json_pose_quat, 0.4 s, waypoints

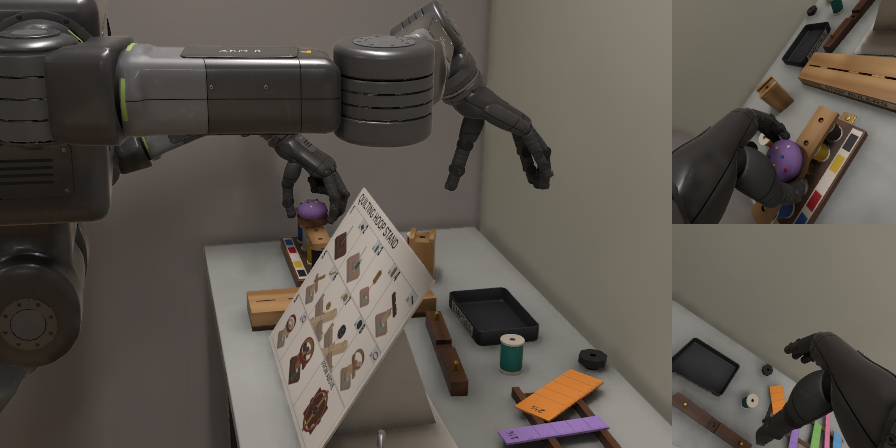R 570 3 267, 0 0 -100, 100 0 0, 96, tips 15 -12 123, 21 106 124, 4 106 125, -13 107 122, -28 104 102. L 390 388 102, 0 1 -100, -89 45 1, 59, tips 15 -10 124, 24 -84 126, 7 -84 126, -10 -40 66, -22 -39 59. Base. Camera 119 -1138 638, 19 92 -34, 98 -20 0
{"right": {"position": [0.570, 0.003, 0.267], "rotation": [0.000, -0.707, -0.707, 0.001], "gripper": 0.096, "thumb": [0.015, -0.012, 0.123], "index": [0.021, 0.106, 0.124], "middle": [0.004, 0.106, 0.125], "ring": [-0.013, 0.107, 0.122], "little": [-0.028, 0.104, 0.102]}, "left": {"position": [0.390, 0.388, 0.102], "rotation": [0.000, -0.523, 0.852, 0.004], "gripper": 0.059, "thumb": [0.015, -0.010, 0.124], "index": [0.024, -0.084, 0.126], "middle": [0.007, -0.084, 0.126], "ring": [-0.010, -0.040, 0.066], "little": [-0.022, -0.039, 0.059]}, "base": [0.000, 0.000, 0.000]}

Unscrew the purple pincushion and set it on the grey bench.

{"right": {"position": [0.571, 0.003, 0.267], "rotation": [0.001, -0.707, -0.707, 0.001]}, "left": {"position": [0.391, 0.389, 0.104], "rotation": [0.003, -0.438, 0.899, 0.000], "little": [-0.021, -0.039, 0.059]}}
